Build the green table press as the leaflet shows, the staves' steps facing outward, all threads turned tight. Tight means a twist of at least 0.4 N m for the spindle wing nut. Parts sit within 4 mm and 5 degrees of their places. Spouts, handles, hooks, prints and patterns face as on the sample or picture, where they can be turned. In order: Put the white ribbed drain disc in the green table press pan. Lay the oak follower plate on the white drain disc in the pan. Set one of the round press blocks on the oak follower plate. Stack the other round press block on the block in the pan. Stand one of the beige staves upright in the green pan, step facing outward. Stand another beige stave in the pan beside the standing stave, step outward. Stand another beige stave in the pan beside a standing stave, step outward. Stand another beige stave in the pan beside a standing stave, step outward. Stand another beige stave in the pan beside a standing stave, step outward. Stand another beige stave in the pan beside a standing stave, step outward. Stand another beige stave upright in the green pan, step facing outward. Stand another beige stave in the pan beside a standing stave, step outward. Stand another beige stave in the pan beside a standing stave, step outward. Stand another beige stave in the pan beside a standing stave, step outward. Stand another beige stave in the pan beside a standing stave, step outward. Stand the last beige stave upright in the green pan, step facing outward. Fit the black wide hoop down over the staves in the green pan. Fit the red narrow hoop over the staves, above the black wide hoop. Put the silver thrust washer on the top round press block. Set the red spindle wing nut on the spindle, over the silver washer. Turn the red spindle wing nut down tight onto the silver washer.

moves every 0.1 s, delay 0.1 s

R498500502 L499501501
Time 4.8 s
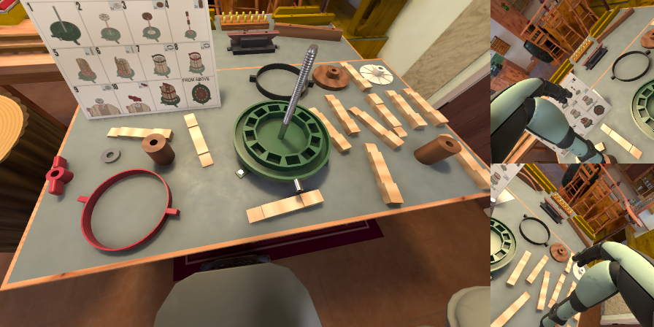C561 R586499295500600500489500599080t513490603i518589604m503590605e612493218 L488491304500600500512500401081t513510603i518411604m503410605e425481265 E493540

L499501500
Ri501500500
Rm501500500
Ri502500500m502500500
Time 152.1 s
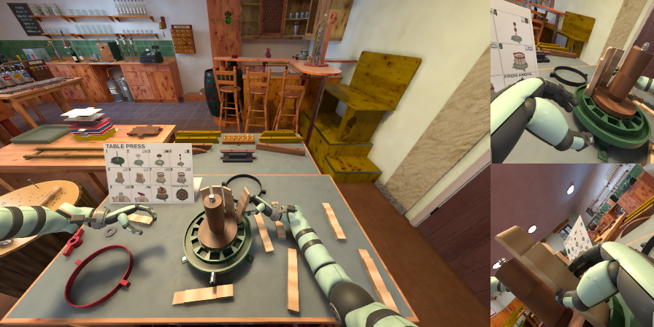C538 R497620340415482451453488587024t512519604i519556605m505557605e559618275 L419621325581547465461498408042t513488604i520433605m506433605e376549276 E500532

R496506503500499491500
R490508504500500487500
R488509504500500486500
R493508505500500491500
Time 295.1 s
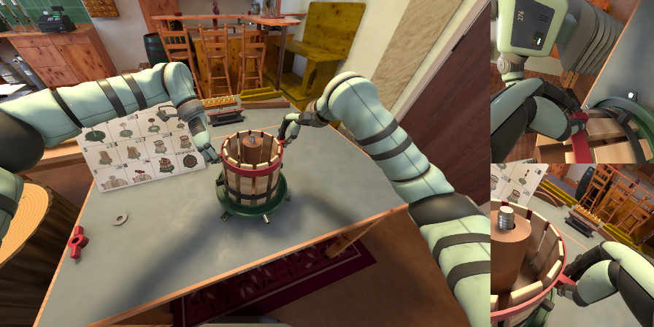C545 R527575348474596491469500595005t513528604i520546605m506546605e591572289 L478575331535593512468500595006t512469604i518451604m504451605e409534296 E500532

R498504500 L499504501
L499502501
hold
hold
R498501501t503522492i497488495m499491496 Lt501480492i499510496m500510495
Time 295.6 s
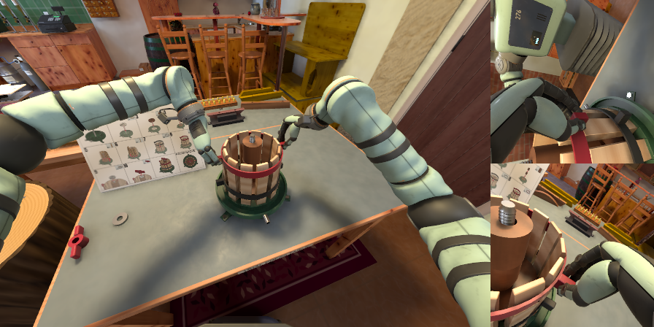C545 R527576348474596491469500595005t513528604i520546605m506546605e591573289 L478576332535593512468500595006t512469604i518451604m504451605e409535296 E500532

R498500501t499500500i500499500m500499500 L499500502t501500500i500501500m500501500
Rt500499500i500501500m500501500e503505497 Lt500501500i500499500m500499500
Rt500499500i500502500m500502500 L499500501t500501500i500498500m500498500
R499499502t501499499i500502499m500502499 L497497501t499501499i500498499m500498499
R499497502t500499499i500503499m500503499 L495494500t500501500i500497500m500497500
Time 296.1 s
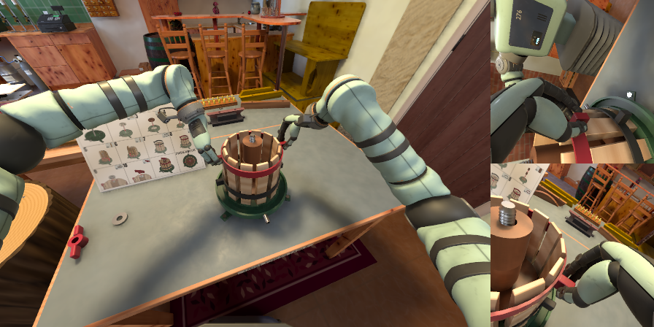C545 R527576348474596491469500595010t512525605i520548606m506548605e590573289 L478576331535593512468499595011t513472604i519449605m504449605e409535296 E500532

R500496501t500494500i500510500m500509500 L489494498499498501500t500510500i500490501m500492500
R501495500i500509500 L481496497498495501500t500514500i501485501m501487500
R503494499501499499500t500497501 L472503496498492502500t500518500i501481500m501483500
R505492498500498498500t500501500 L464511494497490503500t500519500i501481500m501481500
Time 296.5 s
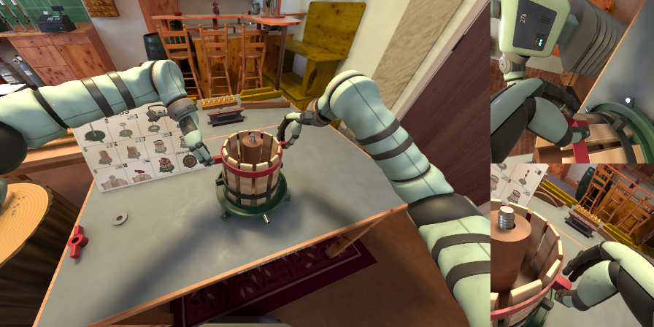C545 R528574348474596491468500595023t512520604i520556605m506556605e591572289 L472573330534593513463500593031t512482604i519438605m504439605e405534294 E500532

R506492496500498497500 L459519493495487503500t500515500i501486500
R507493494500498497500 L456526492494485504500i500493500
R510494492500497497500 L454528492495485504500m500497500e471503477
R512494490501496496500 L454528492495485504500
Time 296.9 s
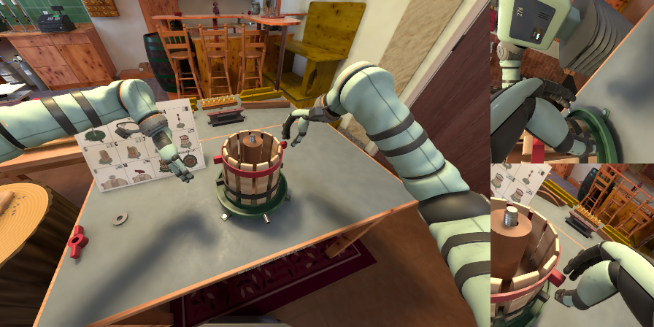C545 R532570345478597491465501594023t512521604i520557605m506557605e594569289 L454583326526596513445504583063t512498604i520422605m505423605e391537285 E500532

R514496488501496495500 L455528492495485504500
R515500487501496494500 L455528492495485504500
R515502485502495494500 L454528493494485504500
R515503483502495494500 L454528493494485505500
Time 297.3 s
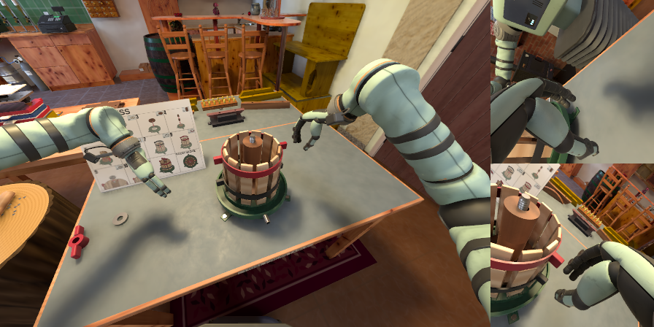C545 R539569339486599493459501591023t512521604i520557605m506557605e600567285 L434595322517598511426506567064t512499604i520422605m505423605e380539275 E500532

R515504484502496494500 L454528492495485505500
R514504486502496495500e518504482 L454528492495485504500
R512505487502496496500 L454529493495484504500
R511505489502496496500 L455528493495485505500
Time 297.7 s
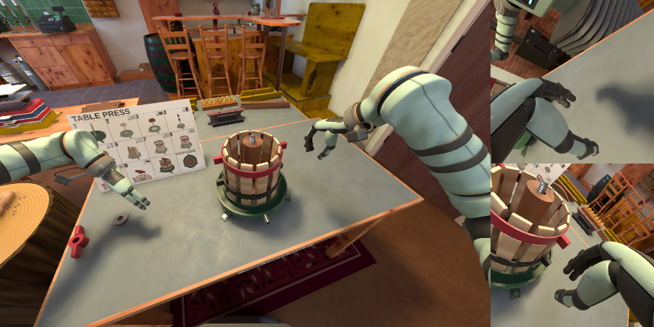C545 R546571332495600496454501589023t512521604i520557605m506557605e607567279 L413607318509599506412505547064t512499604i520422605m505423605e373542266 E500532

R508504492502497497500 L460525494496487504500
R506503494501498498500 L466521495497489503500
R505502495501499498500 L475516497497492503500
R503503496501499498500 L484510499498495502500
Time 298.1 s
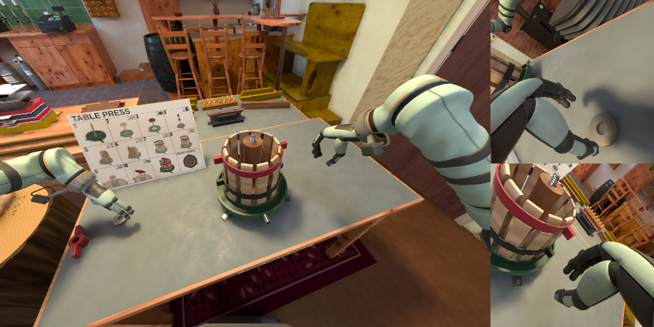C545 R550572327499600500450500587023t512521604i520557605m506557605e611568275 L397617315503600501404503529064t512499604i520422605m505423605e370544261 E500532

R501502499 L492505500
hold
hold
hold
hold
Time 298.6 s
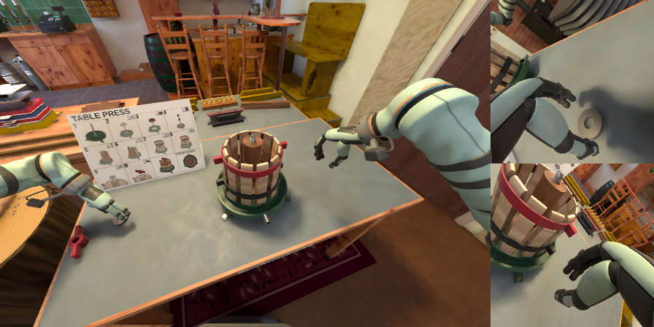C545 R551573326500600500449500586023t512521604i520557605m506557605e612568273 L394619314502600500404502527064t512499604i520422605m505423605e370545260 E500532

hold
L498501502
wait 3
L499507501499499500500t500493500i500505500m500505500
L499513500
L499514500i500505500m500505500
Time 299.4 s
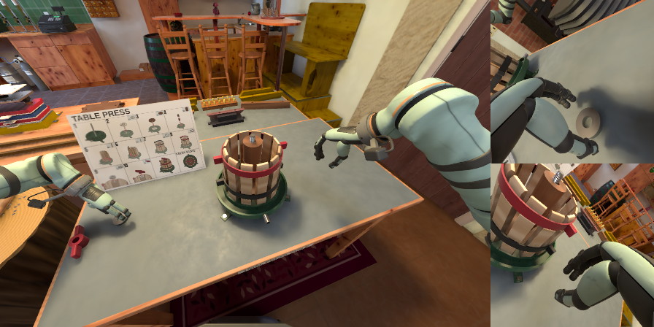C545 R551573326500600500449500586023t512521604i520557605m506557605e612568273 L394621314502600499403502526060t512497604i520424605m505425605e370546261 E500532

L498513501t500494500i500505500m500505500
L498509502t500495500i500505500m500505500
Lt500495500i500505500m500505500
Lt500496500i500505500m500505500
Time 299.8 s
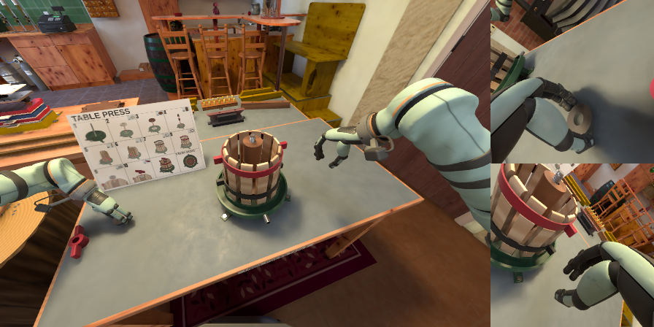C545 R551573326500600500449500586023t512521604i520557605m506557605e612568273 L394625314502600499403502526047t512490604i520430605m505431605e370548262 E500532

Lt500496500i500505500m500505500
Lt500496500i500505500m500505500
Lt500496500i500505500m500505500
Lt500498500i500501500m500501500
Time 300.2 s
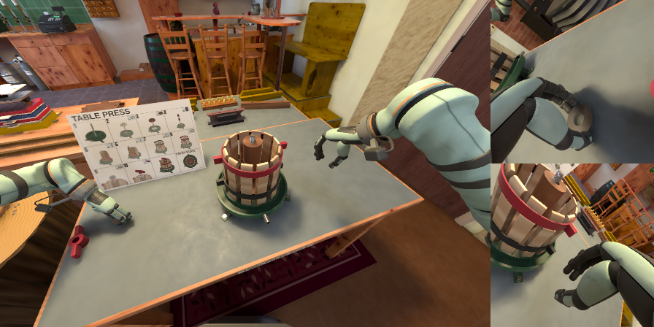C545 R551573326500600500449500586023t512521604i520557605m506557605e612568273 L394625314502600499403502526039t512487604i520435605m505436605e370548262 E500532

L498502501t501493499i500502499m500502499
L498503501t501489498i500503499m500503498
Lm500504499
L499502502t501489499i500505500m500506499
L500499501
L501496501500501500500i499506500
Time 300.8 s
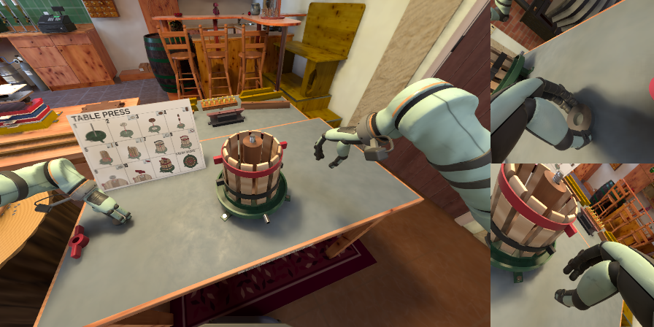C545 R551573327500600500449500586023t512521604i520557605m506557605e612568273 L394625314502600499403502526037t513485604i520435605m505436605e370548262 E500532

L502490502
L505485503
L513480504500498500500
L521475506500497499500e499483496
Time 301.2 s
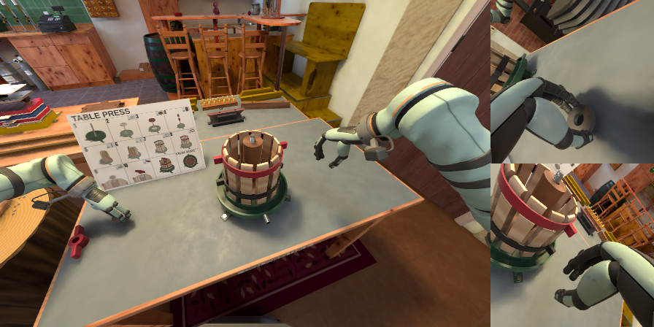C545 R551573326500600500449500586023t512521604i520557605m506557605e612568273 L396621314502600500404502527037t513486605i520436606m505436605e370546261 E500532

L529472509500497499500e501483499
L535472511500496499500
L539471512500496499500
L540471513501496499500
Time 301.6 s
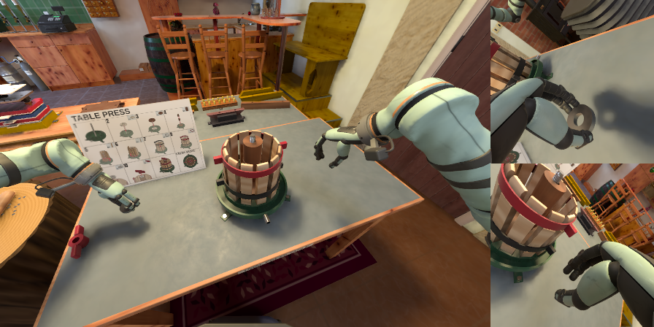C545 R551573326500600500449500586023t512521604i520557605m506557605e612568273 L409609317502600500402502521037t513486605i520436606m505436605e371540261 E500532

L541471513501495499500
L541471513500494499500
L540471513500494499500
L540470513500494499500
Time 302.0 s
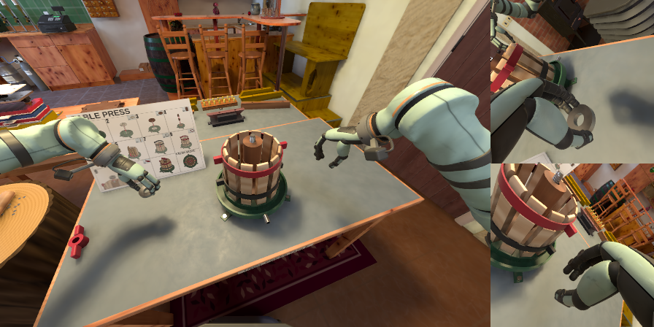C545 R551573326500600500449500586023t512521604i520557605m506557605e612568273 L428595322502600501401502514037t513486605i520436606m505436605e373537265 E500532

L540470513500494499500
L540470513500494499500e516486518
L540470512500493499500
L540470512500493499500
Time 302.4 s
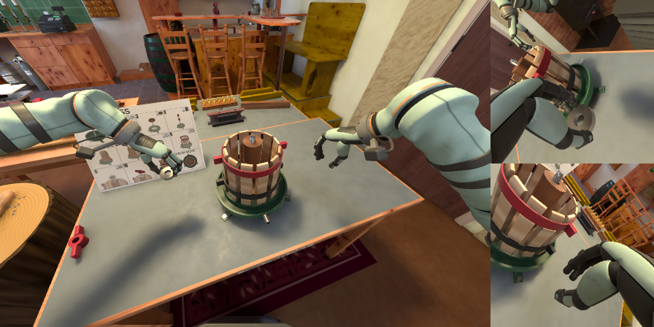C545 R551573326500600500449500586023t512521604i520557605m506557605e612568273 L446581327503600501400502505037t513486605i520436606m505436605e379533273 E500532

L540470512500493499500
L541471511500493500500
L541472511500493500500
L542473511500493499500
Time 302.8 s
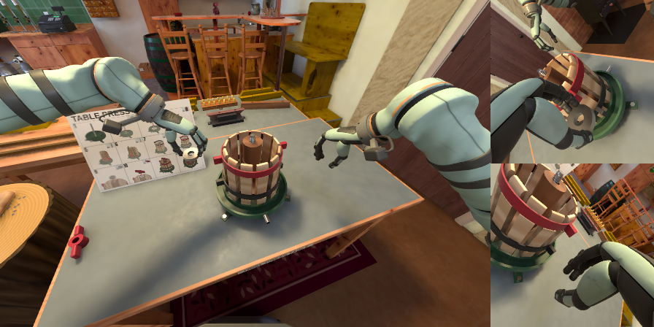C545 R551573326500600500449500586023t512521604i520557605m506557605e612568273 L465568332502600501400502494037t513486605i520436606m505436605e389528281 E500532

L544476511500492499500
L545480511500491500500
L544486510500491500500
L542493510500491500500
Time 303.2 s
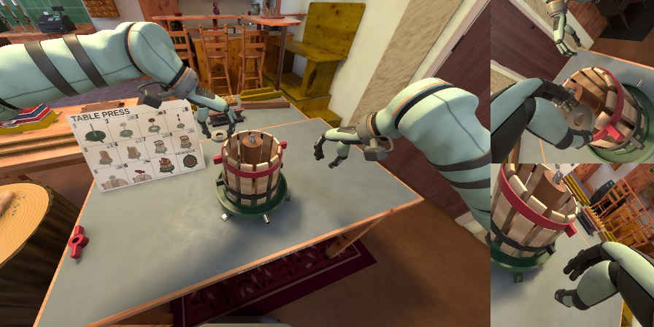C545 R551573326500600500449500586023t512521604i520557605m506557605e612568273 L485557336502600501402502482037t513486605i520436606m505436605e403522289 E500532

L535500509500492500500
L526504507500494500500
L514506505500496499500t500489498
L505506502
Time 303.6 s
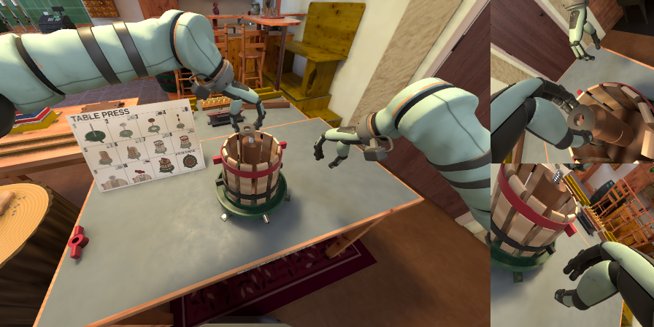C545 R551573326500600500449500586023t512521604i520557605m506557605e612568273 L501556339501600500404501470037t513486605i520436606m505436605e416519294 E500532

L500504502
hold
hold
hold
L499501501499500500500
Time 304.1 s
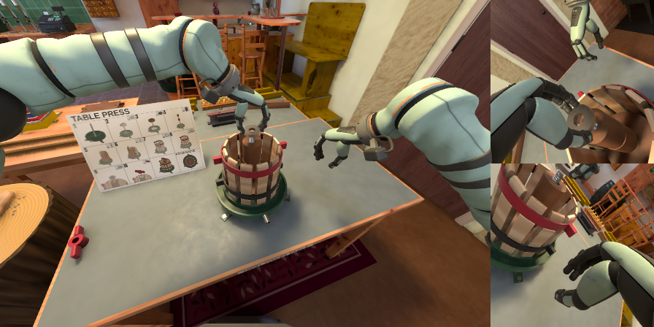C545 R551573326500600500449500586023t512521604i520557605m506557605e612568273 L503557340502600500405502469037t513485604i520436606m505436605e417520295 E500532

L499502501497500499500
L499503501
L499505501
L499506501
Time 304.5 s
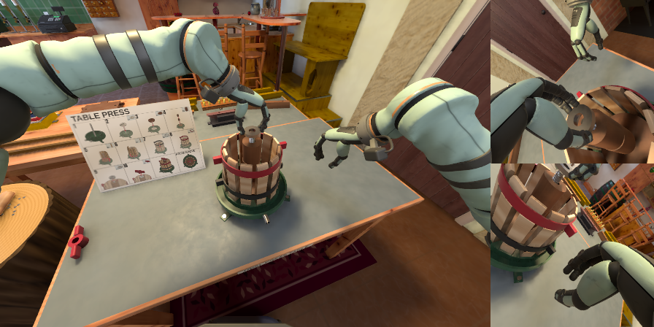C545 R551573326500600500449500586023t512521604i520557605m506557605e612568273 L503558340503600498405502469037t513485604i520436606m505436605e417521295 E500532

L499507501
L499510501
L499511501
L499510501
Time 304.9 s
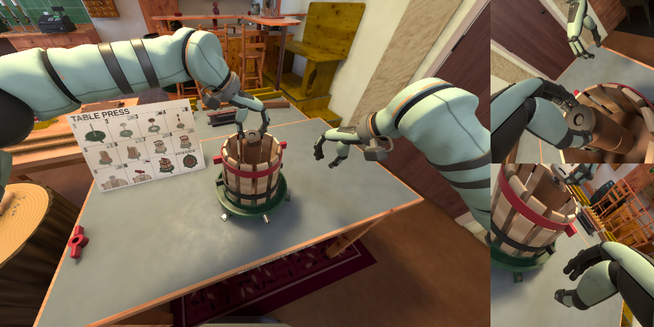C545 R551573326500600500449500586023t512521604i520557605m506557605e612568273 L503561340503600498405502469037t513485604i520436606m505436605e417522296 E500532

L499509501
hold
hold
Lt500492499i500504499m500504499
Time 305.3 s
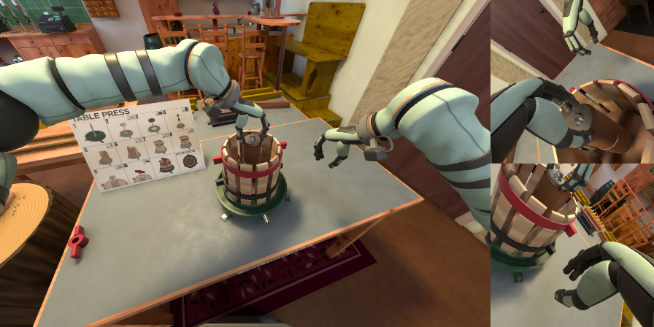C545 R551573326500600500449500586023t512521604i520557605m506557605e612568273 L503564340503600498405502469037t512485604i520436606m505436605e417524296 E500532

Lt500497500i500501500m500501500
Lt500501500i500499500m500499500
L498500502t500501500i500499500m500499500
L498497502t500502500i500498500m500498500
L498493501t500502500i500497500m500497500
L493486500t500505500i500494500m500494500
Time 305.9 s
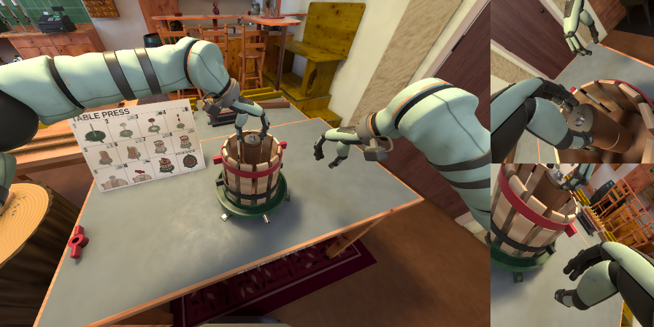C545 R551573326500600500449500586023t512521604i520557605m506557605e612568273 L503563340503600498405502469041t512488605i520434606m505434605e417523296 E500532

L486481499t500507500i500492500m500492500
L476480497i500494500
L466483495500501501500
L458491493
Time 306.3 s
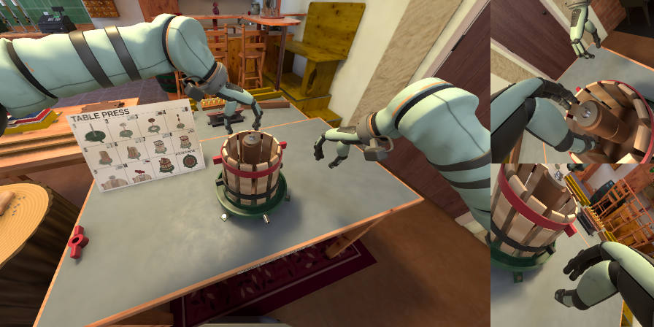C545 R551573326500600500449500586023t512521604i520557605m506557605e612568273 L495555338503600498405502469055t512494605i520427606m505427606e412520293 E500532

L453500490e470495482
L451510488e467499479
L451517487500501501500
L453522486
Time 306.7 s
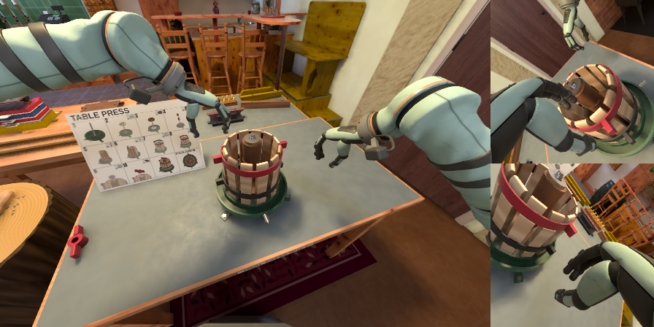C545 R551572326500600500449500586023t512521604i520557605m506557605e612568273 L475556333502600499405502470056t512495605i520426606m505426605e397519284 E500532

L454525486
L455527485
L456528485499501501500
L456528485
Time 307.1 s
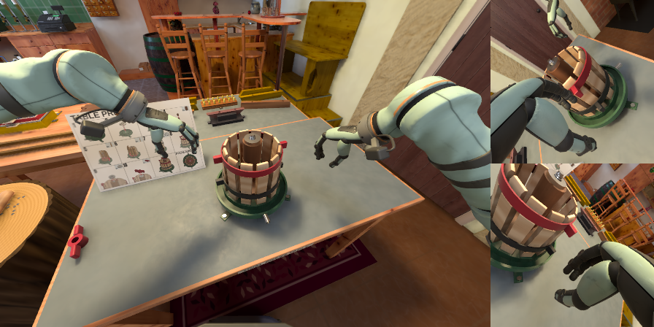C545 R551572326500600500449500586023t512521604i520557605m506557605e612568273 L456567326501600500404501470056t512495605i520426606m505426605e382524272 E500532

L456528484
L457528484500501500500
L457528484
L457527484
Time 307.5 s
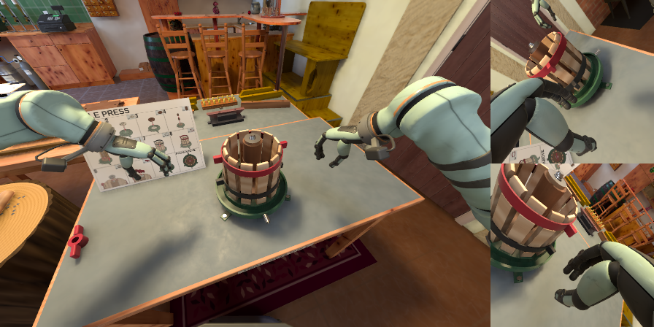C545 R551572326500600500449500586023t512521604i520557605m506557605e612568273 L437579318501600500404501472056t512495605i520426606m505426605e372528258 E500532

L456527484499501501500
L456526484
L456525484
L455526484
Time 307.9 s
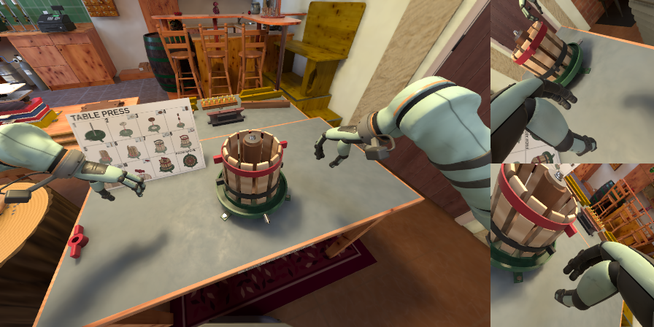C545 R551572326500600500449500586023t512521604i520557605m506557605e612568273 L417590310501600500404501472056t512495605i520426606m505426605e367529245 E500532

L455526484
L455525484500501501500
L455525484
L456526485
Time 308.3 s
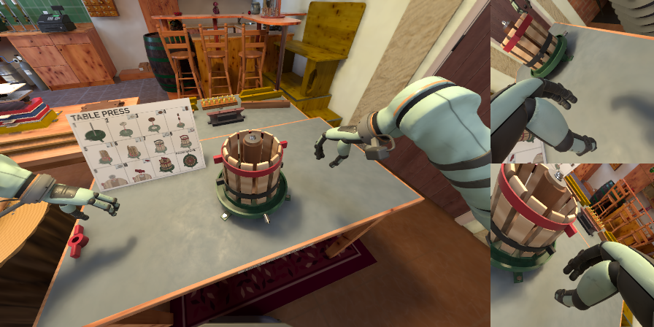C545 R551572326500600500449500586023t512521604i520557605m506557605e613568273 L398601303500600500404500473056t512495605i520426606m505426605e365529236 E500532

L457526486
L461524488
L467520491
L476515494
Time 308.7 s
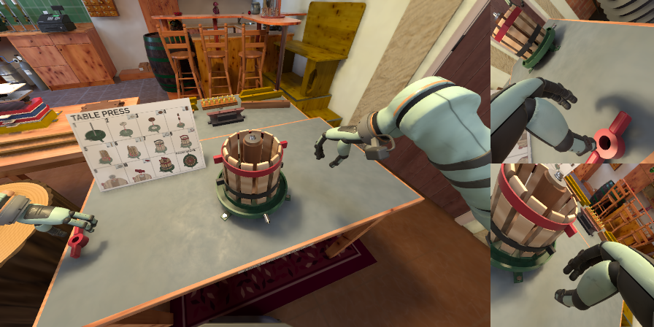C545 R551572326500600500449500586023t512521604i520557605m506557605e613568273 L380612296500600500404500473056t512495605i520426606m505426605e365530235 E500532

L484510496
L491505499
hold
hold
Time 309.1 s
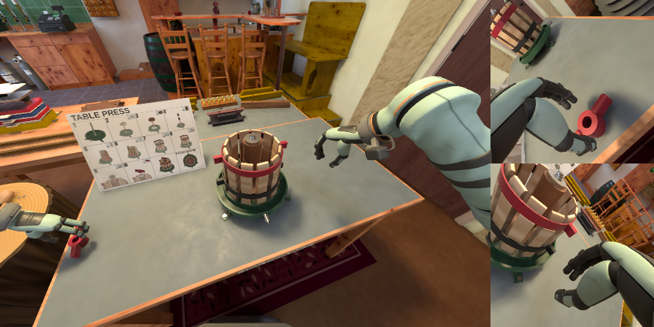C545 R551572326500600500449500586023t512521604i520557605m506557605e613568273 L375615295500600500404500473056t512495605i520426606m505426605e365531236 E500532

hold
L499509501t500495500i500504500m500505500
L499516501500501500500
L499518501m500505500
L499516501t500496500i500504500m500505500
